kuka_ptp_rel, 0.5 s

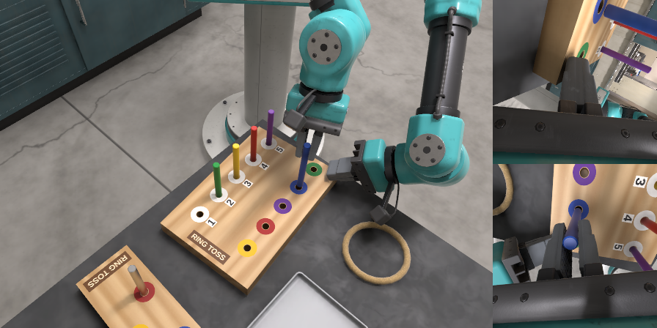R joints -27 65 78 -52 41 -99, 761 81 133, 34 -9 -94, -27 -96 -1, 11. L joints 6 73 50 37 79 -33, 737 146 44, -21 -84 -50, -12 -48 87, 0. Camera 1226 4 691, -60 -4 -80, -7 100 0

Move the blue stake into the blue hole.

R: PTP_REL {A1 0.40, A2 0.54, A3 0.22, A4 -0.86, A5 -0.65, A6 0.70}
R: GRIP(0.0)
L: GRIP(0.3)
